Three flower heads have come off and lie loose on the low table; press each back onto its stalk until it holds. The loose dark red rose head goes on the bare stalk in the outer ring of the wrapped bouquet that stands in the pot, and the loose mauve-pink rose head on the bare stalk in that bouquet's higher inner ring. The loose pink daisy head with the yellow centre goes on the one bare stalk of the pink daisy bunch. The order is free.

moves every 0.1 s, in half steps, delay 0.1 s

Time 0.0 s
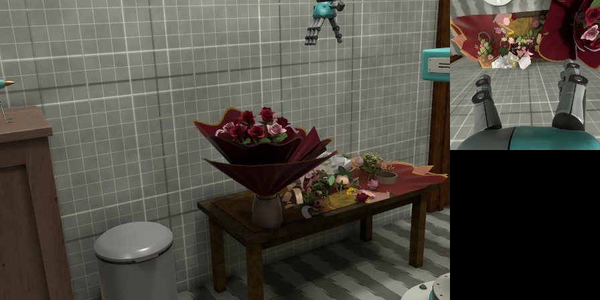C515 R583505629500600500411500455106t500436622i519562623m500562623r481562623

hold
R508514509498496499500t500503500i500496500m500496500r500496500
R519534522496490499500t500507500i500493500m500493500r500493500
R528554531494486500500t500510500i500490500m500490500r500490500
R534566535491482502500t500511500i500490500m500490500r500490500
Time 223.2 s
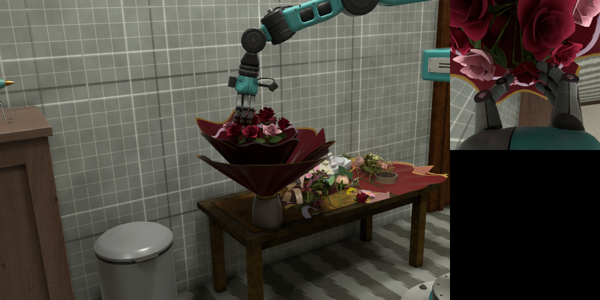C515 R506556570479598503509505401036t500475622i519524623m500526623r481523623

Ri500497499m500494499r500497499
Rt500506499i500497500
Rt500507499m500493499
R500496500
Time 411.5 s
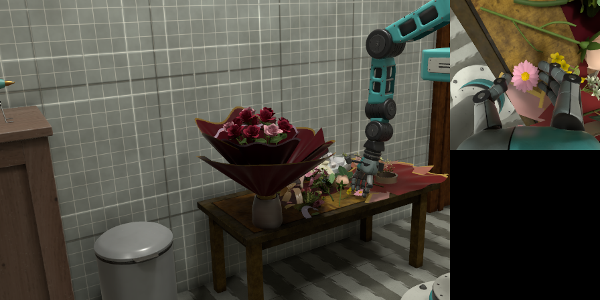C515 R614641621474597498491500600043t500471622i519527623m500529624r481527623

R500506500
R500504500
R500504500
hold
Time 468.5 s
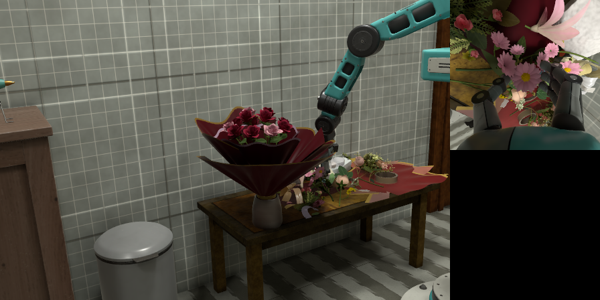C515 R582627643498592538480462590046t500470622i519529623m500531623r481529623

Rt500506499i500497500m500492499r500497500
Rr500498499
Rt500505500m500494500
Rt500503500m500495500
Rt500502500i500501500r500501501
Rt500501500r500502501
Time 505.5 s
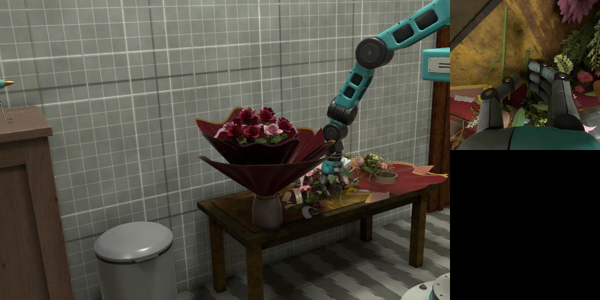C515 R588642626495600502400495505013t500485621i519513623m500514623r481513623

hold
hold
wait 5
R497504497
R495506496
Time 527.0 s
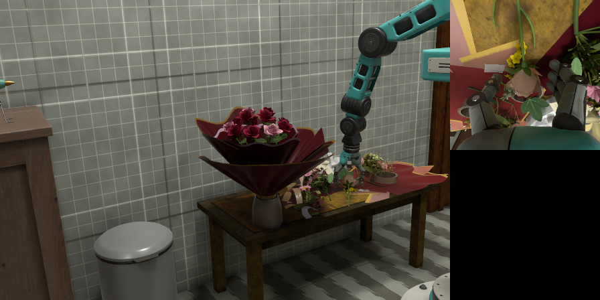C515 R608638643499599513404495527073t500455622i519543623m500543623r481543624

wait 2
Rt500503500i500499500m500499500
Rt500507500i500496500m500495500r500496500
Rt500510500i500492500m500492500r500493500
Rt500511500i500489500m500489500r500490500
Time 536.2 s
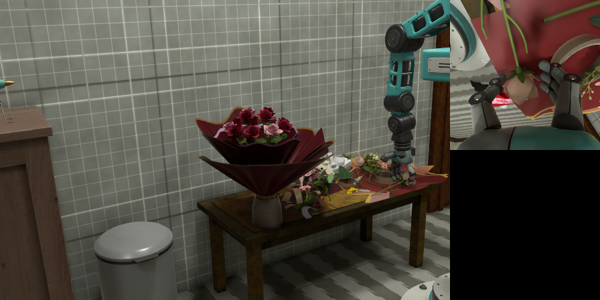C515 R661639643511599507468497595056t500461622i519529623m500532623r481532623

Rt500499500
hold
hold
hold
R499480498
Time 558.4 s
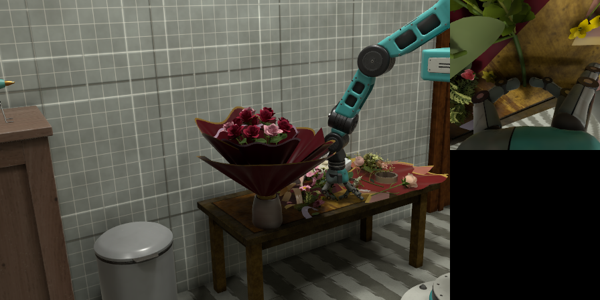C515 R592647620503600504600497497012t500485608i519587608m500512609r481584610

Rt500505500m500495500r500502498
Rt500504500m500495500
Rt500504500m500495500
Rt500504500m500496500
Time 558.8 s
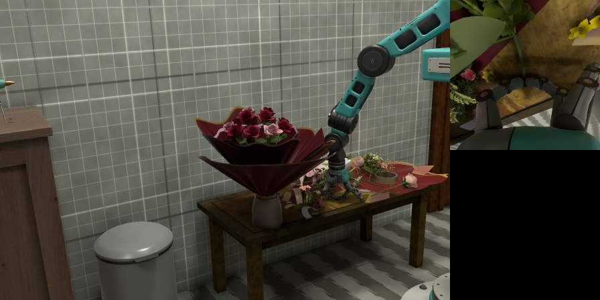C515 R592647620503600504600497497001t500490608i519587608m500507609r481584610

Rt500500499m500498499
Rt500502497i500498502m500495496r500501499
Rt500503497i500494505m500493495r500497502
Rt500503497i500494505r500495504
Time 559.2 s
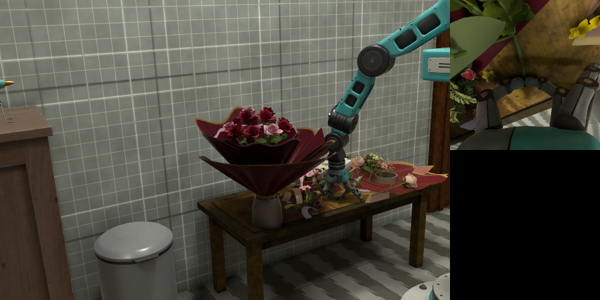C515 R592647620503600504600497497000t500491608i519586609m500506610r481584611

Rt500504498i500494505m500493496r500494504
Ri500495504r500496503
Ri500495504r500496503
Ri500495504
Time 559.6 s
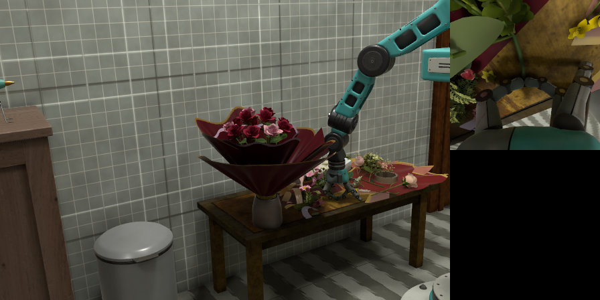C515 R592647620504600504600496497000t500491608i519579614m500506610r481578615

hold
hold
R500500500
R500498500
R499496502
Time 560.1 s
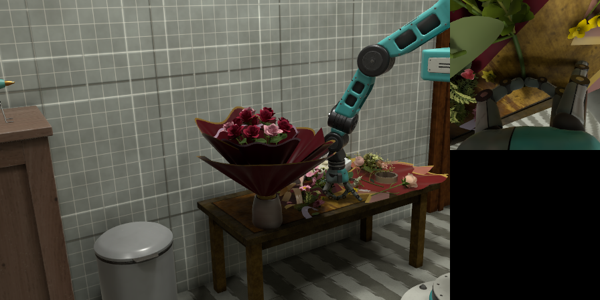C515 R592647620504600504600496497000t500491608i519577616m500506610r481578615

R499494502
R500496500
hold
hold
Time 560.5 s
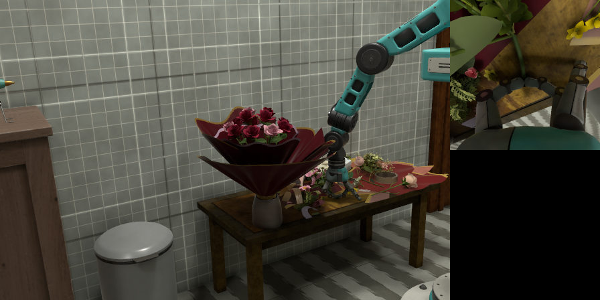C515 R592646620503600504600497497000t500491608i519575617m500506610r481576617

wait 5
R500496500
R500494500t500506496m500490493
R501496496t500507496m500489493r500499500
R504498495500502500500
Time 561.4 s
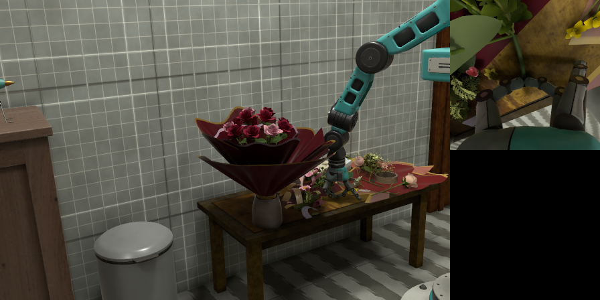C515 R592645620503600504600497497000t500491608i519575617m500506610r481575617

R506498493500504500500
R509500490500504500500
R510500488500504500500
R512500489500506500500
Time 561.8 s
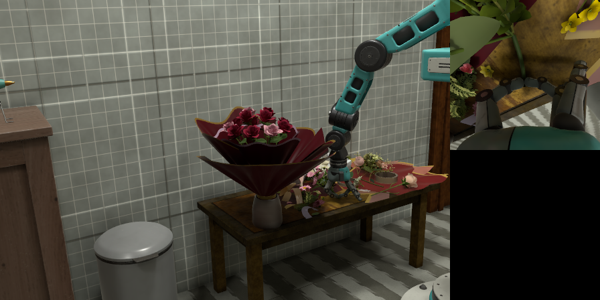C515 R593645618503600504600497495000t500491608i519575617m500506610r481571620

R512500489500506500500
R510500486500504500500
R510500488500504500500
R509500492500504500500
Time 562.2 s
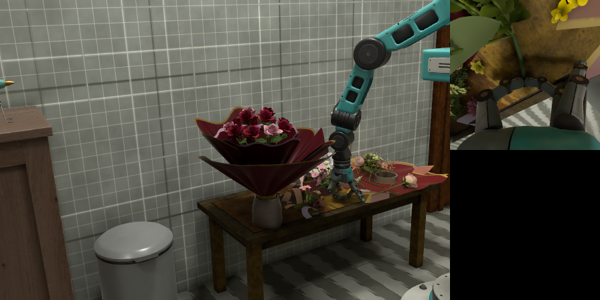C515 R596645616503600504600497491000t500491608i519575617m500506610r481571620

R504500495
hold
hold
hold
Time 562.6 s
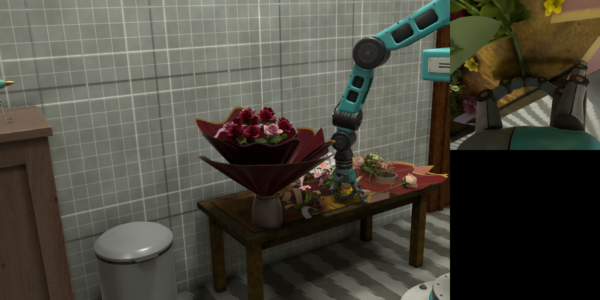C515 R597645615504600504599497489000t500491608i519575617m500506610r481571620

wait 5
R503500497
R506500493500502500500
R509500492500504500500
R510500488500506500500
R512500487500506500500
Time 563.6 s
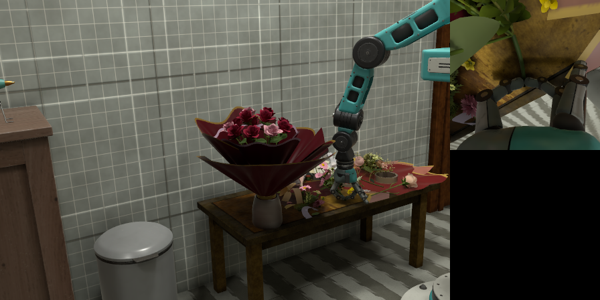C515 R598645613504600504599497488000t500491608i519575617m500506610r481571620

R513500485500506500500
R515500486500506500500
R515500486500506500500
R513500485498506499500
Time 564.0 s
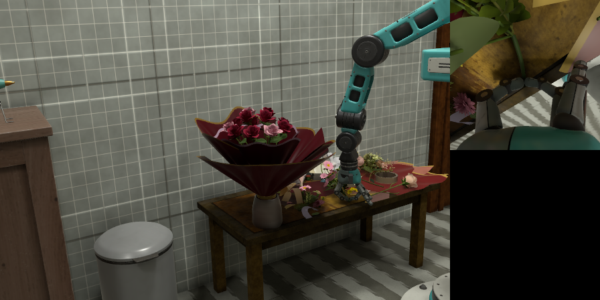C515 R601645610504600504599497483000t500491608i519575617m500506610r481571620

R512500487498506499500
R512500489500506500500
R509500490
R504500493500502500500
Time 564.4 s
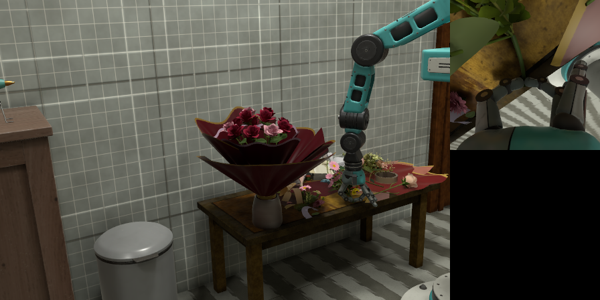C515 R603645607504600503598497479000t500491608i519575617m500506610r481571620

R503500497
hold
hold
hold
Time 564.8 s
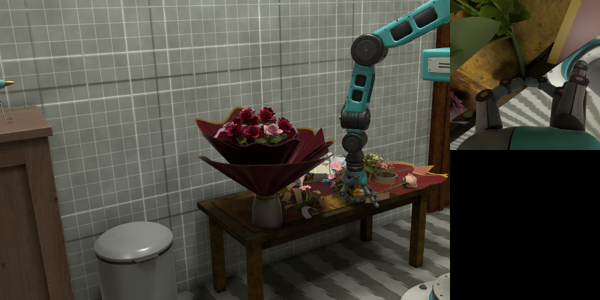C515 R604645606504600503597497478000t500491608i519575617m500506610r481571620

hold
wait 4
R501500498500504500500
R501502498500508500500
R500504500500508500500
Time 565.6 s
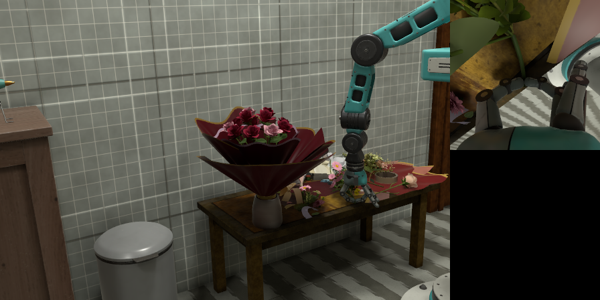C515 R604645606504600503597497476000t500491608i519575617m500506610r481571620

R500504500500508500500
R500504500
hold
R500502500
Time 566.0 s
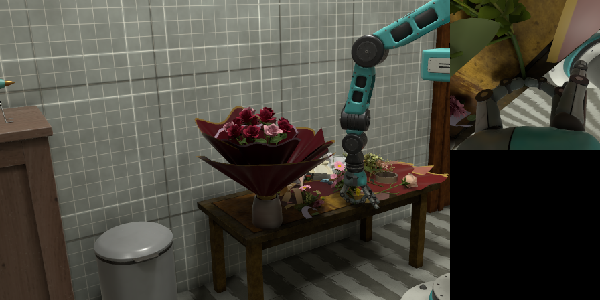C515 R604646606504600503596497472000t500491608i519575617m500506610r481571620

hold
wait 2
Rt500503498m500494496r500502499
Rt500499500m500499500r500501500
Rm500501500
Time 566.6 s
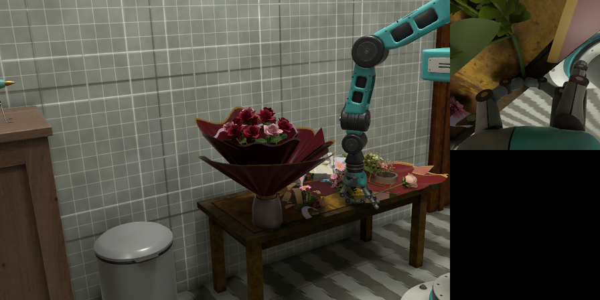C515 R604646606504600503596497472000t500491608i519575617m500506610r481571620

Rt500499500
Rt500498500m500502500
Rt500496500i500505496m500506500r500507496
Rt500494500i500506496m500507500r500511493
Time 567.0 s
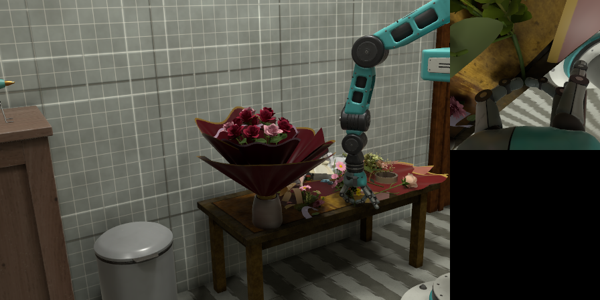C515 R604646606504600503596497472002t500489608i519575617m500507610r481571620

Rt500496500r500510493
Ri500507494r500505496
Ri500506495r500506495
Rr500505495
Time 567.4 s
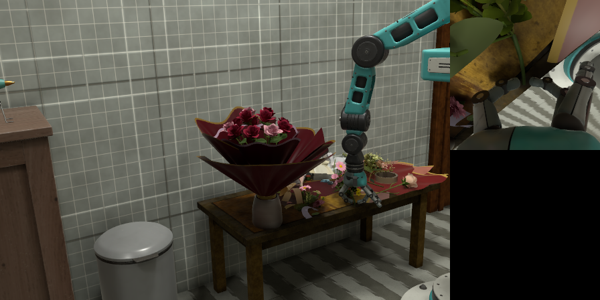C515 R604646606504600503596497472013t500485608i519582612m500513610r481581613

hold
Ri500501499r500503497
hold
hold
Rm500500499
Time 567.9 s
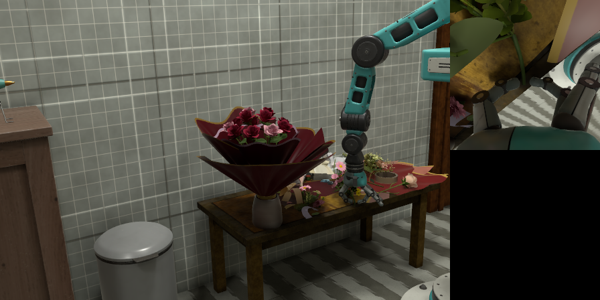C515 R604646606504600503596497472013t500485608i519586609m500513609r481586608

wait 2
R500494500
R500484500
R500468500
R499452502
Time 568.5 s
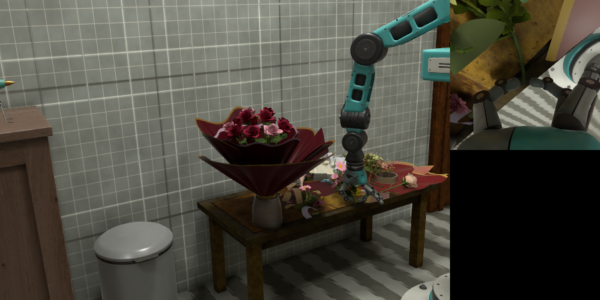C515 R604644606504600503596497472013t500485608i519586609m500513609r481586608

R498434506
R496424507
R496448505
hold
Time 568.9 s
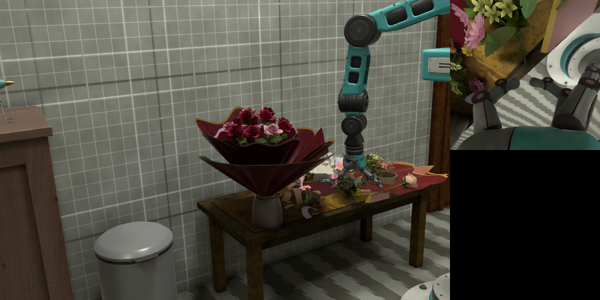C515 R603629607504600503596497472013t500485608i519586609m500513609r481586608

hold
hold
R500500500
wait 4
Rt500501500
Rt500503503i500493506m500497502r500496504
Rt500518507i500469519m500499513r500469519
Rt500532507i500445523m500496519r500444524
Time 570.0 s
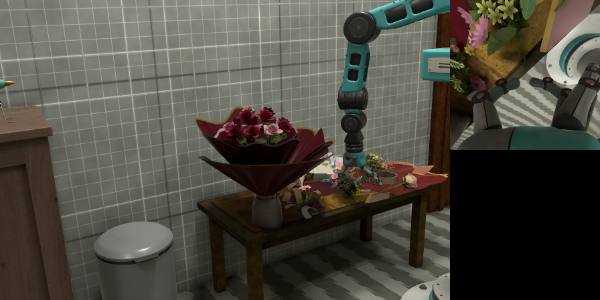C515 R604629607504600503596497472013t500485609i519585609m500513609r481586609

Rt500543500i500437518m500499519r500434519
Rt500539493i500444507m500494510r500443508
Rt500528490m500494503r500465500
Rm500490499r500482498
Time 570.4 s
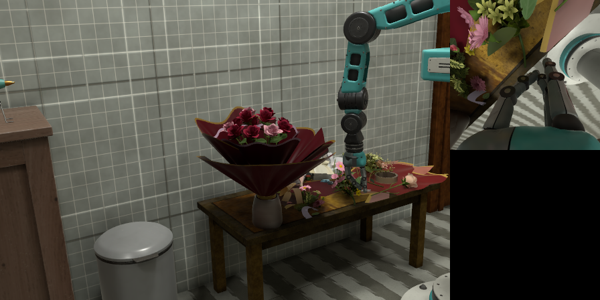C515 R604629607504600503596497472000t500514620i519527632m500521632r481526633

Rt500515489i500492499m500488499r500491498
Rt500511491m500488500
R497492503502492501500
R496484505502484501500t500509491
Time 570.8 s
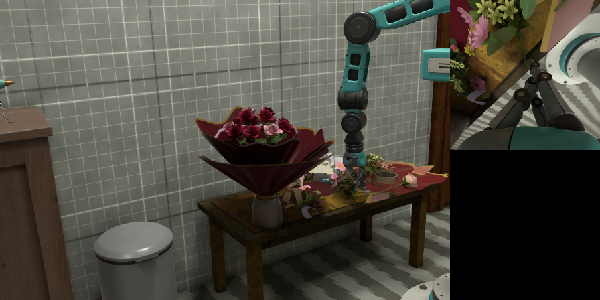C515 R604629607504600503596497472000t500520619i519509631m500529632r481504630

R496480507501478502500t500511489m500487500
R495480509501476502500m500488500
R493480510503474503500t500512488m500489500
R493480510503472503500m500490500
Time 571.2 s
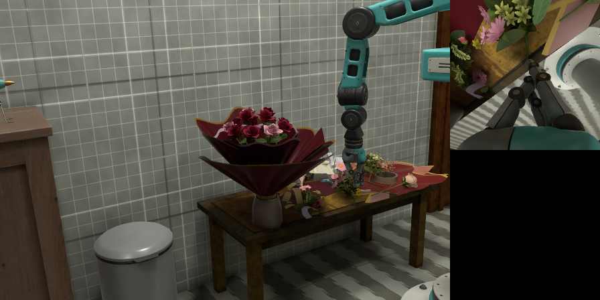C515 R603625609502600504599498487000t500518619i519508631m500528633r481503630

R493482510503468503500t500511488m500491500
R491482510503468503500t500512488
R490482512503466503500t500510490m500492500
R490486512505464504500t500512489
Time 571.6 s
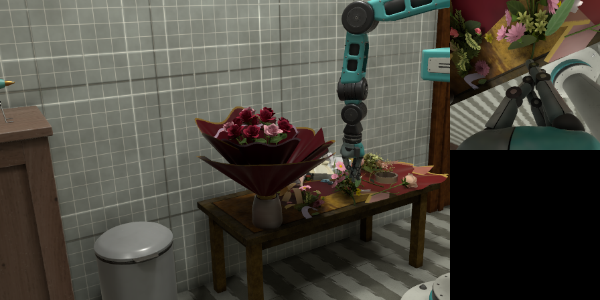C515 R601621611498600507599501510000t500517618i519508631m500528633r481503630

R490486514505464504500t500510491
R489486516506462502500m500493500
R489490516506460502500
R489492516508460502500t500509491
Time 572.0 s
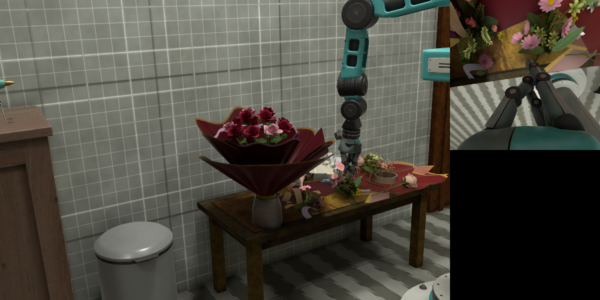C515 R598617614494599510593502538000t500517618i519508631m500528633r481503630

R487492517510460503500
R487494517508460502500m500494500
R486496519508458500500t500510491m500494499
R486498519510458501500t500512489
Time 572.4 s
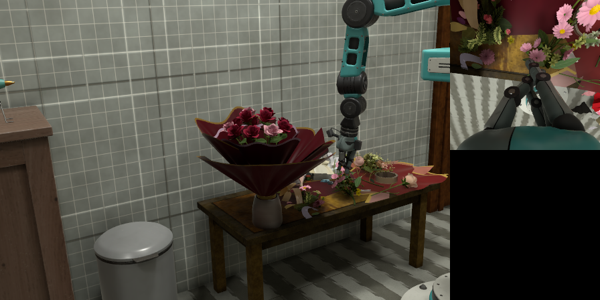C515 R596616618489599513576500565000t500517618i519508631m500528633r481503630

R485500516512458501500t500509493m500494499
R484502518512456501500t500510491m500493499
R484504518513456500500t500508493m500493498
R484506518513458500500t500508493m500494498
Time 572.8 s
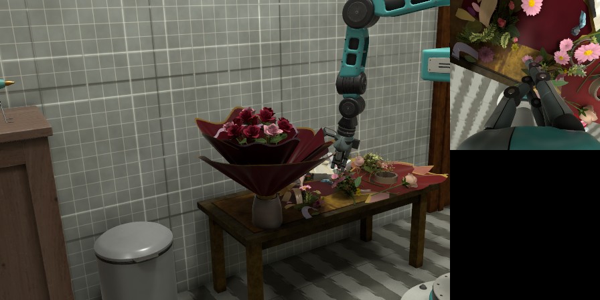C515 R592616622483597516551494586000t500516618i519508631m500528633r481503630

R484508518513458500500t500509492m500496498
R484508520513460498500t500507494m500494498
R482508520515460498500m500493498
R482510518515460498500t500507494m500493499
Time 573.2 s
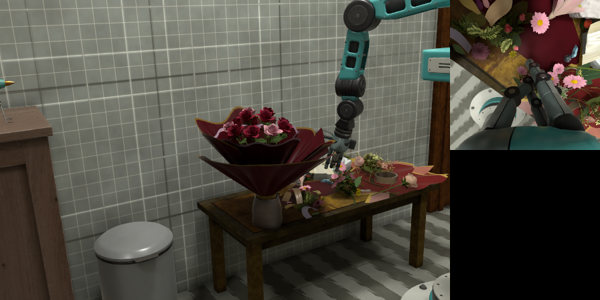C515 R588617627478596520520485597000t500519615i519508631m500527631r481503630

R484512518515460498500
R482512520515460498500t500505496
R482514518514462496500t500506495
R485516516514464496500t500505495
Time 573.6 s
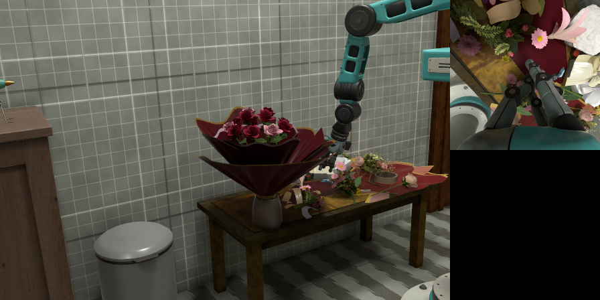C515 R584620631473593523490473596000t500520615i519508631m500526630r481503630

R483516516515464498500t500507493
R483516516515466498500t500505495
R485516516516468496500m500493500
R485516514516470496500t500505495
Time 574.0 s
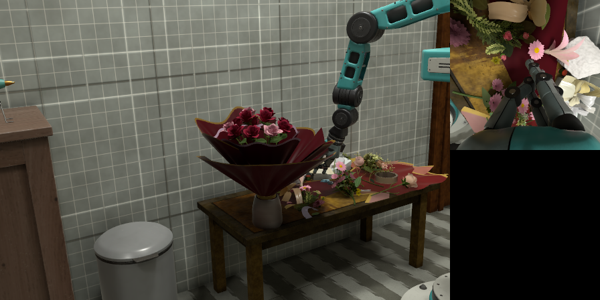C515 R580623634469592525464464586000t500521614i519508631m500527630r481503630

R486518513513472498500t500507493
R486518513513472498500t500504495
R488518511513474498500t500505495
R488518511511476497500
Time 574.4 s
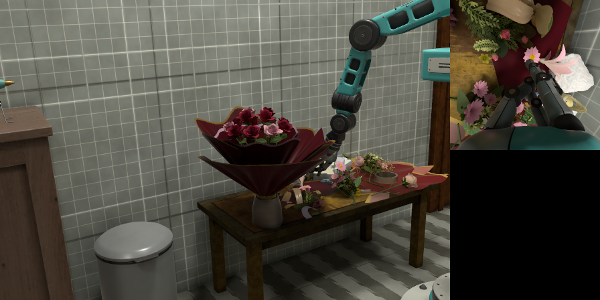C515 R577627638465589528445456571000t500521614i519508631m500527631r481503630

R489518509511480497500t500504496
R489518509511482497500t500506495
R491518508507486498500t500504496
R494518507504492499500t500505496
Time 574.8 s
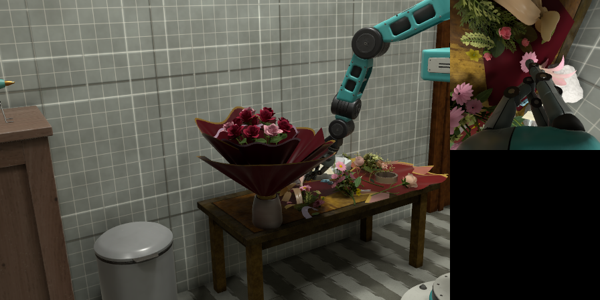C515 R574631640462588530433452557000t500520614i519508631m500527631r481503630

R492516506t500504496
R492514506t500505496
R494508505t500506495
Rt500507493
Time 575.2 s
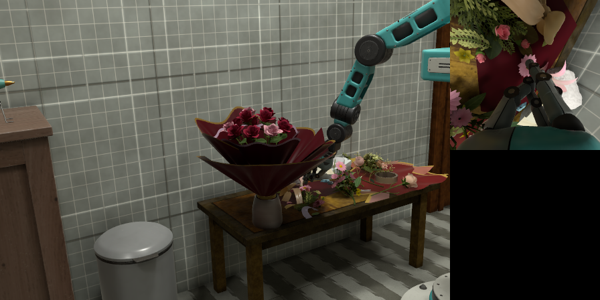C515 R572635641462587530431451553000t500520614i519508631m500527631r481503630

R500500500t500505496
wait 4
Rt500505495
Rt500506495
Rt500504496
R498506501t500505496
R496514505
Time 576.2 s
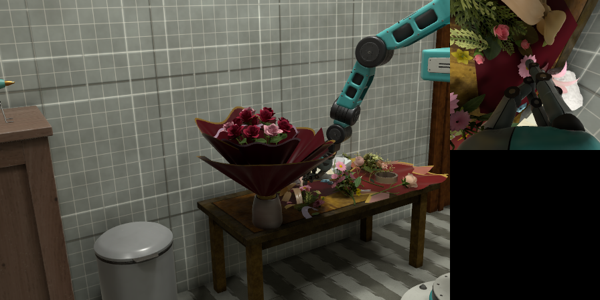C515 R572635641462587530431451553000t500520614i519508631m500527631r481503630

R497516503t500505495
R498514501
R500512500t500504496
R502510499
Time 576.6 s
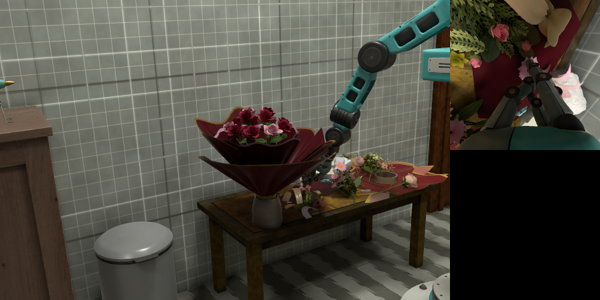C515 R571638642462587530431451553000t500520614i519508631m500527631r481503630

R502506499t500505495
R503504497t500506495
R506506495t500505495
R506506495t500506495
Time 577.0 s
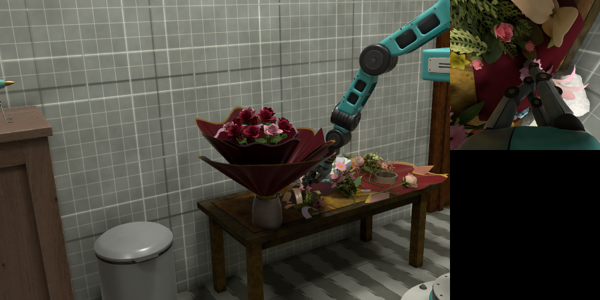C515 R572640642462587530431451553000t500520614i519508631m500527631r481503630

R505504497t500504496
R505504497t500505495
Rt500507494
Rt500505496
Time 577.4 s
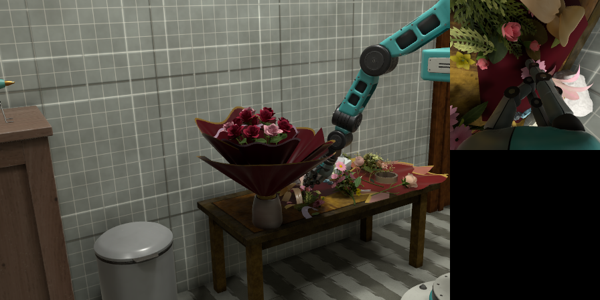C515 R573641641462587530431451553000t500520614i519508631m500527631r481503630

hold
Rt500504497
Rm500493499
Rt500506495
Rt500504496
Rt500504496
Rt500504496m500492500
hold
R500502500
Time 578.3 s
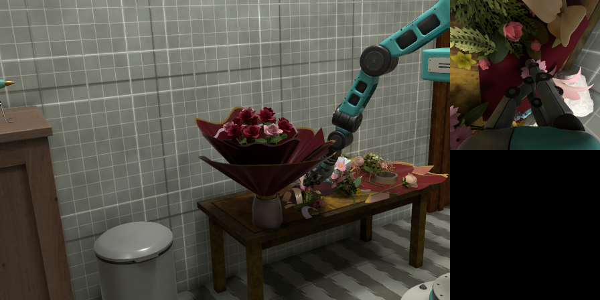C515 R573641641462587530431451553000t500521614i519508631m500527631r481503630

R501504498
R501506498
R501506498t500505496
R502504499
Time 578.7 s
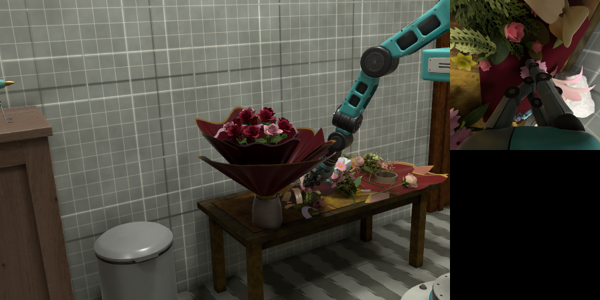C515 R573642641461587530431451553000t500521614i519508631m500527631r481503630

Rm500492499r500505501
Rt500504497r500506501
Rt500504496
Rt500505495r500506500
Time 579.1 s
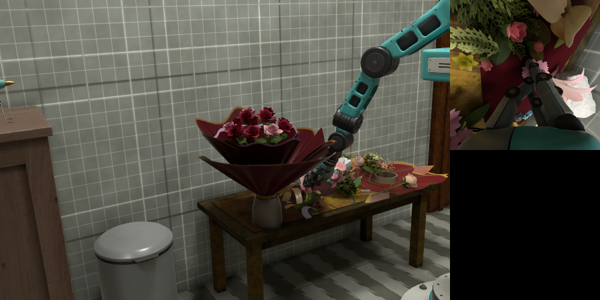C515 R573642641461587530431451553000t500521614i519508631m500527631r481504630

Rr500504501
Rt500504497i500500499
Rr500504501
Rt500505495
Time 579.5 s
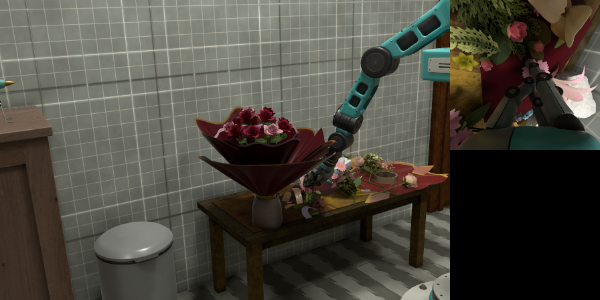C515 R574642641462587530431451553000t500521614i519507630m500527631r481506631

Rt500505495i500501500r500504501
Rt500504496
Rt500504496i500499500
Ri500500501
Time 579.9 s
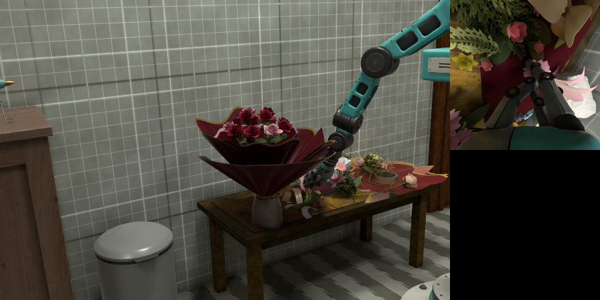C515 R573642641462587530431451553000t500521614i519508630m500527631r481509631

R500498500
R502496499
R503492497
R503490497
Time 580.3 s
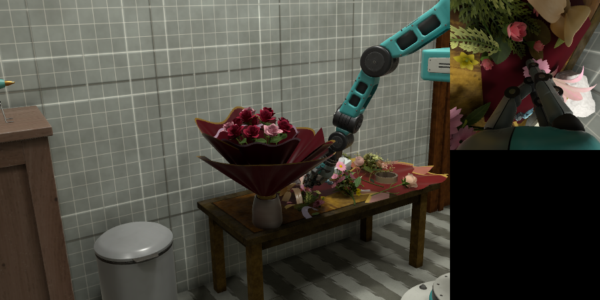C515 R574641640462587530431451553000t500521613i519509631m500527631r481510631

R499488502
R489484509t500504497
R482482513
R479484515
